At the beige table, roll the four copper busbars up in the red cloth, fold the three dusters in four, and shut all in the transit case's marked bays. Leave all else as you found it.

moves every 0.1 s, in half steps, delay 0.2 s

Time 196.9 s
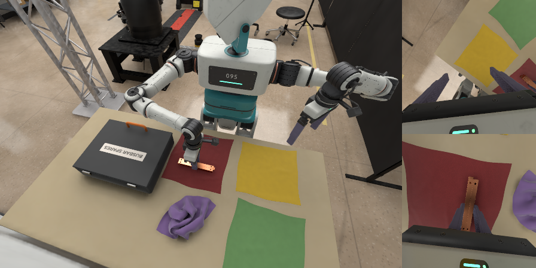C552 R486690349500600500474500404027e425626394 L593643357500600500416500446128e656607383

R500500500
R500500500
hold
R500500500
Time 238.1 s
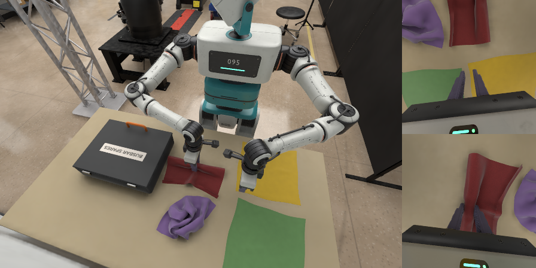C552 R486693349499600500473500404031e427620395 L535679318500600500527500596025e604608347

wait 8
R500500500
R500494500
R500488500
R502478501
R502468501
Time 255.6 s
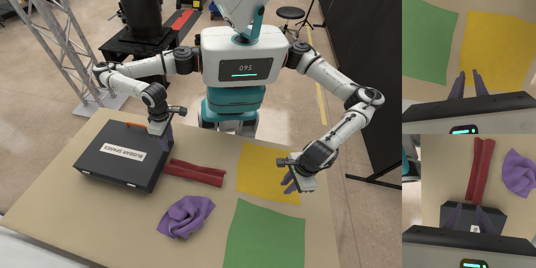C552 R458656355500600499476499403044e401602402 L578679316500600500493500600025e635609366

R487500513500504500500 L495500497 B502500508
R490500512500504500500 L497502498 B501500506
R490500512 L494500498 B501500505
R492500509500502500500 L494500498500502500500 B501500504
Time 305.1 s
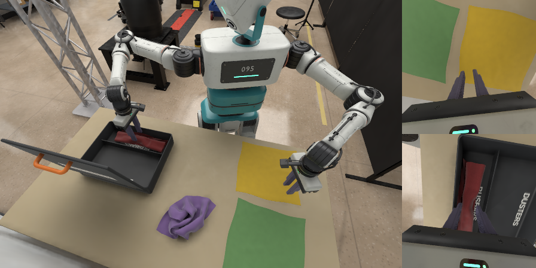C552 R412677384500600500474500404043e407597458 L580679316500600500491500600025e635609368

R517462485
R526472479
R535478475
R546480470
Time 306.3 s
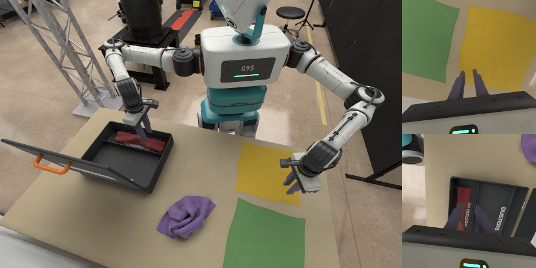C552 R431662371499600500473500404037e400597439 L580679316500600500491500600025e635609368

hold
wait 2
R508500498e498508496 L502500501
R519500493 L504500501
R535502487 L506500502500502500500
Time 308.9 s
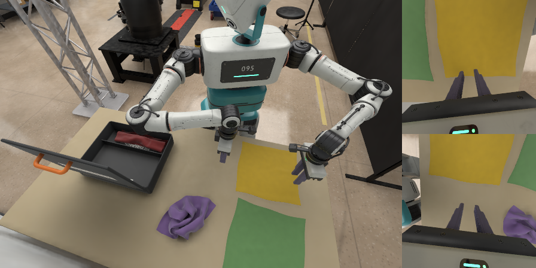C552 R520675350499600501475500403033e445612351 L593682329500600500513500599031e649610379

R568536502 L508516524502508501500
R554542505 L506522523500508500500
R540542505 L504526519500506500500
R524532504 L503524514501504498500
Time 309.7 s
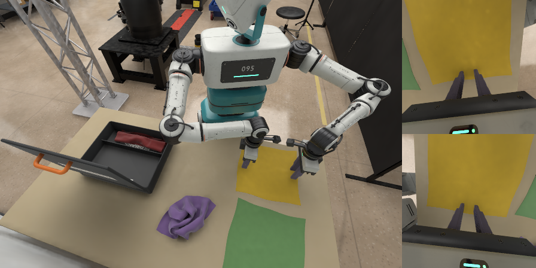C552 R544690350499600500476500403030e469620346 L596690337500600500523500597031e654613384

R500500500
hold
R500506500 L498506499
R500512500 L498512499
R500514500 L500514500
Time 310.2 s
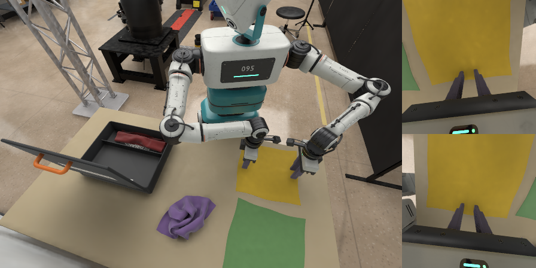C552 R544691351500600500476500403030e469620346 L596690338500600500524500597031e654613384

R500512500 L500512500
hold
L500502500
hold
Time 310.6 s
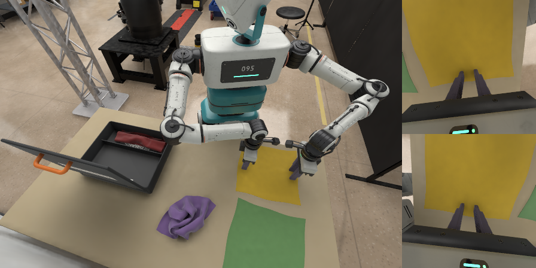C552 R544693351500600500476500403030e469622347 L596693338500600500524500597031e654614384

hold
R500502500 L501502498
L500504500
R500504500 L500508500500500500497
L502510501
R500506500 L502512501
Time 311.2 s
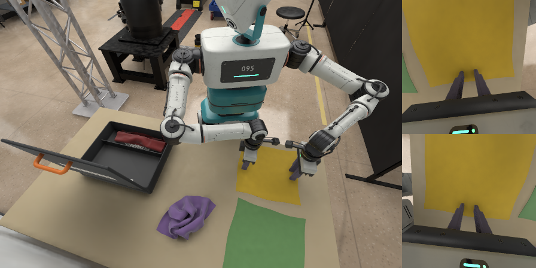C552 R544693351500600500476500403030e469622347 L596693338500600500524500597031e654615384

L500512500500500500509
L502510501
hold
R500506500500500500496 L502510501502500501497
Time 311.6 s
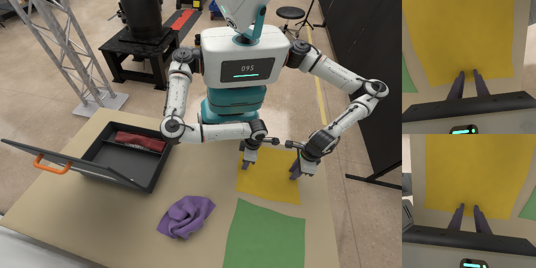C552 R544693351500600500476500403030e469622347 L596693338500600500524500597028e654615384

L501508503
hold
R500504500
hold
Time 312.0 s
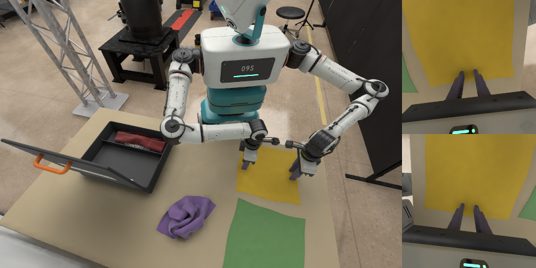C552 R544693351500600500476500403030e469622347 L596693337500600500524500597030e654615384

hold
R500506500500500500496 L502510501500500500496
hold
L502508501
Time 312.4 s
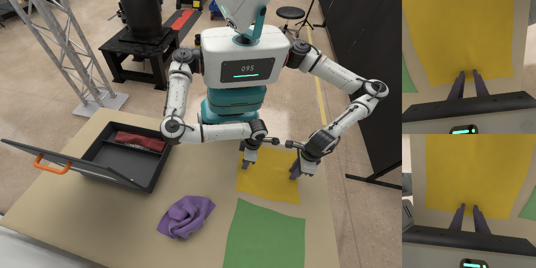C552 R544693351500600500476500403022e469622347 L596693338500600500524500597022e654615384

hold
R498506499502500501495 L502508501502500501495
hold
R498506499500500500500
hold
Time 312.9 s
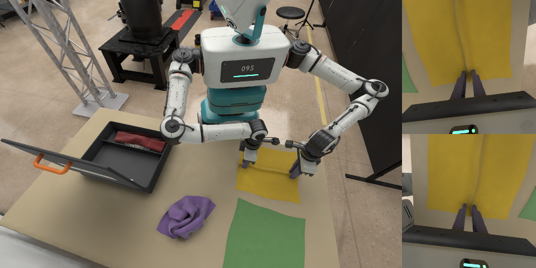C552 R544693351500600500476500403017e469622347 L596693338500600500524500597017e654615384

R498506499500500500496 L502510501501498498496
hold
L502508501500500500500
hold
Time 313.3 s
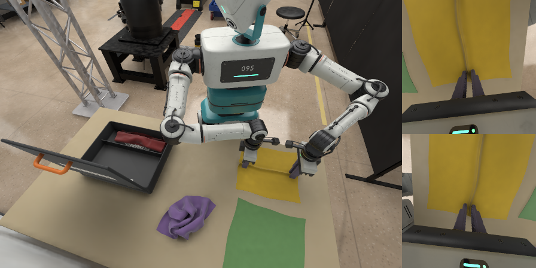C552 R544693351500600500476500403013e469622347 L596693338500600500523500597013e654615384

R498506499500500500495 L502510501502500501495
hold
L502508501
hold
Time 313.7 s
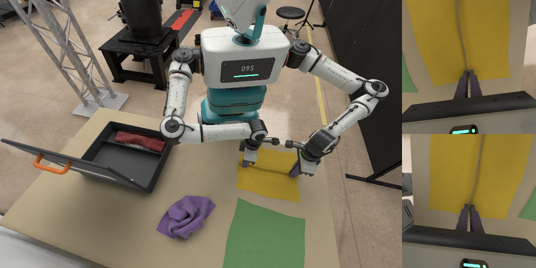C552 R544693351500600500476500403007e469622347 L596693337500600500523500597007e654615384

R498506499500500500495 L502510501500500500495
hold
hold
hold
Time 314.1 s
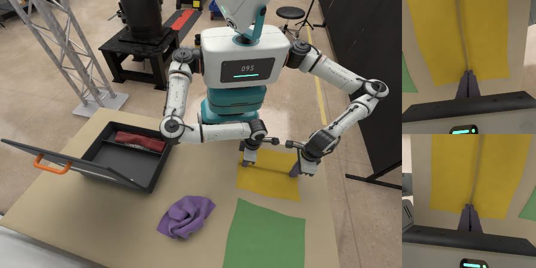C552 R544693351501600500476500403002e469622347 L596693337500600499523501597002e654615384

L502508501
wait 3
R499504497 L500506500
R499498497 L500500500
R499488494 L501490496
R497476491 L498476492501500498500
R496466488501500503500 L496466488
R497462486 L497462486
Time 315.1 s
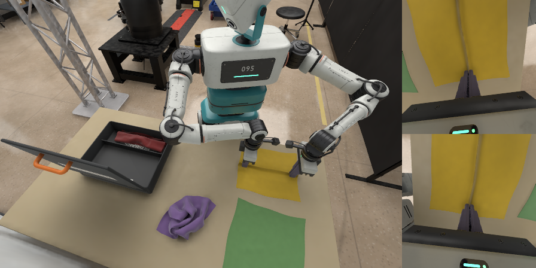C552 R544692350500600500476500403002e469621347 L596693337500600500523500597002e654614384

R497460483 L497460483
R493458481 L494458480
R493458478 L494458477500502500500
R494460477500502500500 L494460477
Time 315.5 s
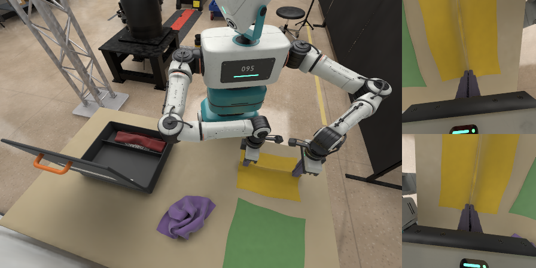C552 R543684347499600500476500403002e468617346 L595684334500600500523500597002e653611382

R493462474 L493462474
R493464474 L493464471500502500500
R493466474500502500500 L493468471
R493470471 L492468468
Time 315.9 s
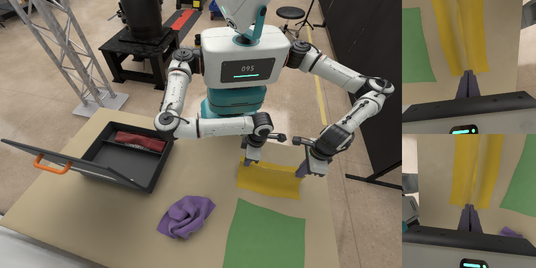C552 R542675342499600500476500403002e467612345 L594675329500600500524500597002e650608379

R492472468 L492470468
R490472467 L491472466498502499500
R490474465 L490474465
R490476465499502502500 L491476463e474480478
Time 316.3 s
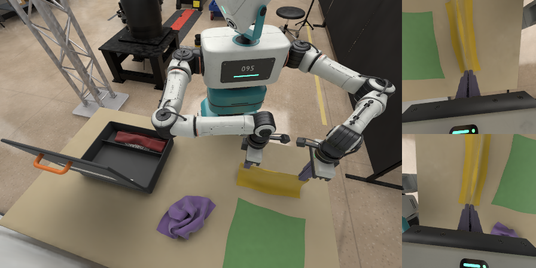C552 R540668335500600501475500403002e466608345 L592668322500600501525499597002e645605374

R489478462 L490478460
R491480463 L489480462
R490484467 L491484466500502500500
R493488474498502499500 L493488471
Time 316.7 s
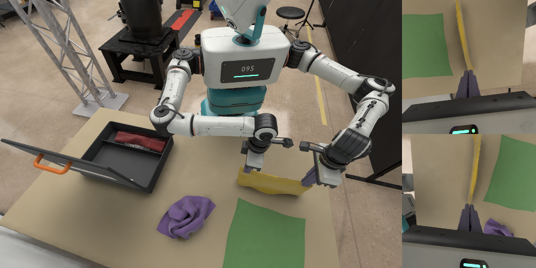C552 R538662327499600500474500403002e466605344 L590662314500600501526499597002e639601369

R496492481 L496494481
R496496488 L498496489
L499498494
hold
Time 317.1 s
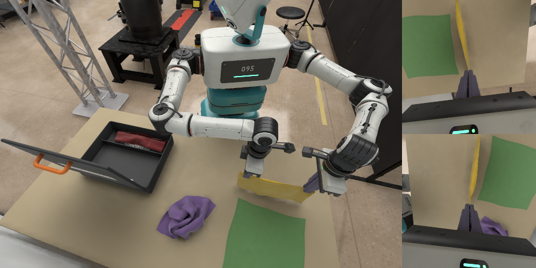C552 R536659322500600500473500404002e466603344 L588660308500600501527499596002e633600366

R500500500
hold
hold
hold
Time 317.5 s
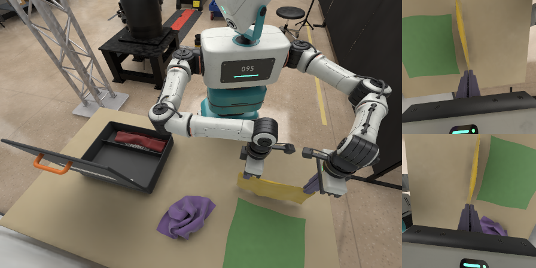C552 R536659321500600500473500404002e465603344 L588659307500600501527499596002e633600366

hold
hold
hold
hold
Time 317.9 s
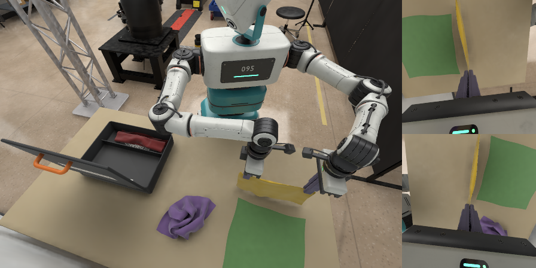C552 R536659321500600500473500404002e465603344 L588659307500600501527499596002e633600366

hold
hold
hold
hold
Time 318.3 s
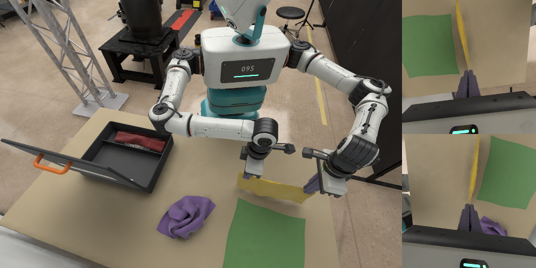C552 R536659321500600500473500404002e465603344 L588659307500600501527499596002e633600366

R501502503 L501502503
R501506506 L501506506
R502514508 L503514509
R503518514 L503518514
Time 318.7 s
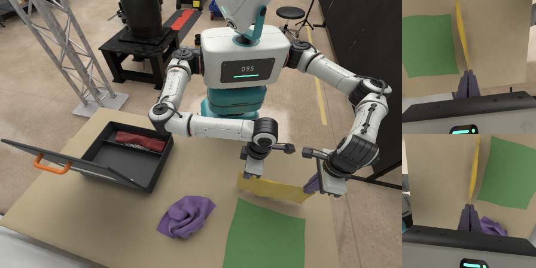C552 R536659321500600500473500404002e465603344 L588660307500600501527499596002e633600366

R506522520 L504522519
R507524526 L507524526
R507524529 L509524530499500502500
R508522532497500501500 L510522533496500502500
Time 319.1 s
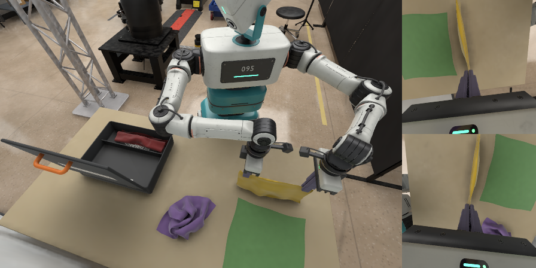C552 R537663324499600500473500404002e465605345 L588663310501600500527499596002e636602368

R510520533494500501500 L508520532494500501500
R510520533493500503500 L508520532494500501500
R508522532493500503500 L508524532494500501500
R509524530493500503500 L509524530493500503500
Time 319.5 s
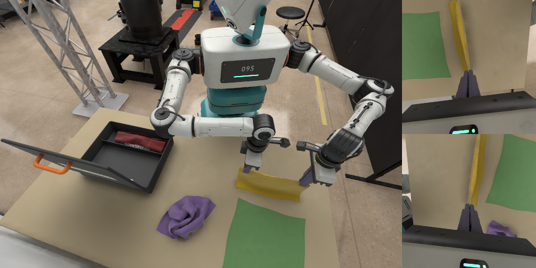C552 R539669332499600497473496404002e465607345 L591669318500600497527503596002e643605373

R507524529492500502500 L507524529493500503500
R507524529492500502500 L507526529491500503500e530506531
R506526528491500503500 L506526528491500503500
R507528526489500502500 L507526526489500502500
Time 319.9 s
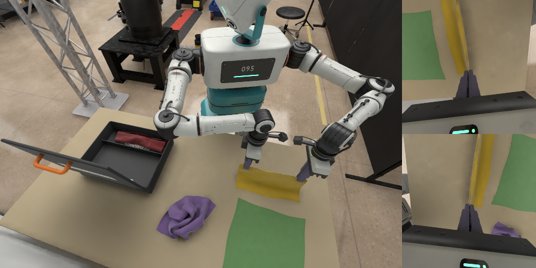C552 R541674338497599490473490404002e467610345 L592674324498600491527509596002e650608379

R507526526489500502500 L510528525489500502500
R509524527488500504500 L507526526488500504500
R507526526488500504500 L507524526488500504500
R507526526488500504500 L507524526488500504500
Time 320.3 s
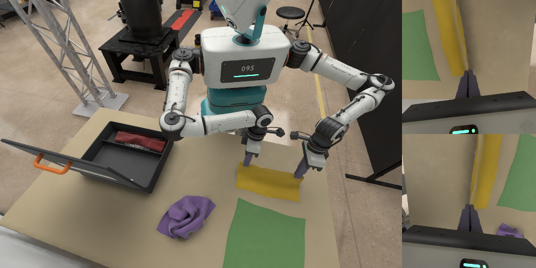C552 R542679344495599484473483405002e471612345 L594680330496599484526517595002e656610386

R506524528486500503500 L507526526486500503500
R506524528485500505500 L509526527485500505500
R507524526485498505500 L509522527485502505500
R507520526485500505500 L507520526485500505500
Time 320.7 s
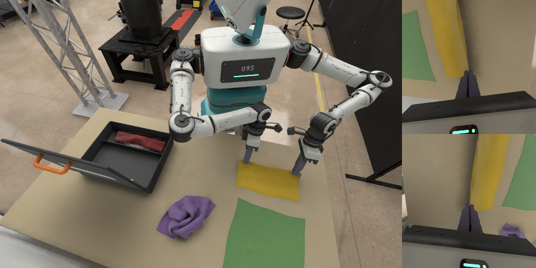C552 R544685350492596472474471408002e477615345 L596686336493596472526528592002e662613395

R506518523488500504500 L506518520486500503500
R505514518489500502500e536496504 L505514518489500502500
R502508511492500502500e528484501 L503510514493500503500
R502504508496500502500e519484500
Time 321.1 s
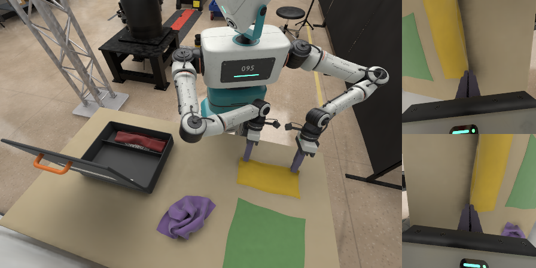C552 R545690356489592463476461411002e486618346 L597690341490592462525539589002e667614405

Re510488499 L501502503498500499500
R500502500
hold
hold
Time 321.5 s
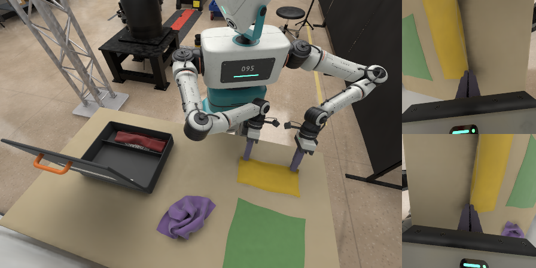C552 R546691357488591460476458413002e491614346 L598691343489591460525542588002e668615408

R500498500498500499514 L500498500499500502514
R500496500 L500496500
L502496501499500502500
hold
hold
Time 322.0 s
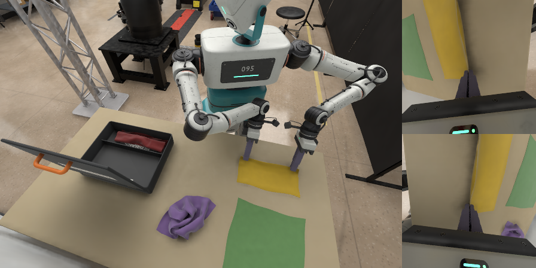C552 R546691357489591459476458413002e491614346 L598691343489591460524542587002e668615409

hold
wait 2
R501490506501500498503 L501492503503500499503
R502480508504500498506 L502480508506500499506
R503472509508500498500 L505470510507500497500
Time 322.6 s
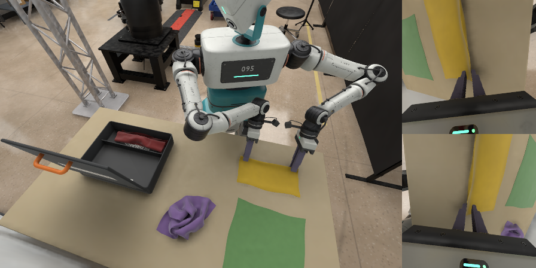C552 R546690357488591459476458413016e491614346 L598690343488591459524542587016e668615410

R503470509511500498509e487476494 L507468507509500497500
R504476505510504495500e483478493 L510474499511500498500
R503482499512510493500 L512478493511500498500
R506488494510516492500 L510480488512500496500
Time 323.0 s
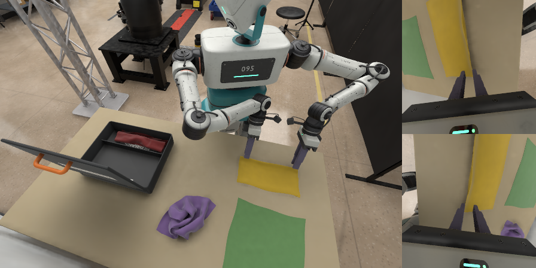C552 R546685359490593464475463411025e489611345 L599685345490593464525537589022e669612409

R509490489508522491503 L510484480512500496503
R510492488508528491500 L512486474511500498500
R510492485507532490500 L511488472508500498500
R511494483505534489500 L513492470508500498500
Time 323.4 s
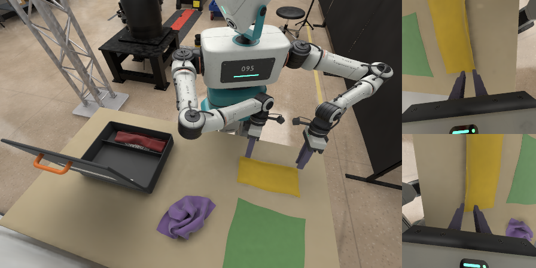C552 R548682358492596472462471412028e485610345 L601680342492596473526528592022e667610405

R512496482505534489500 L511494469507500497500
R514496483507534490500 L511494469507500497500e487492472
R514498483505534492503 L508494469507500497500e487490472
R513500484504532493500 L507496471507500497500
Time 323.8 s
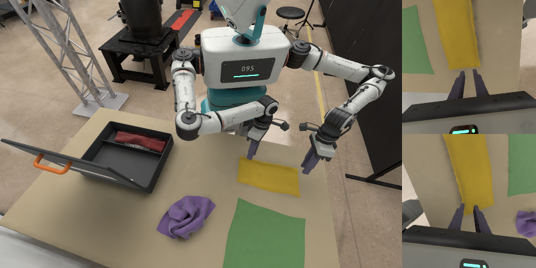C552 R550680354494598479439480423028e483612345 L604678336494598479526522594025e665609399

R512500486504530493500 L506498473506500499500
R512500486504528493500 L505498474506500499500
R513500484504528493500 L505498477507500497500
R514500485504528493500 L505498474507500497500
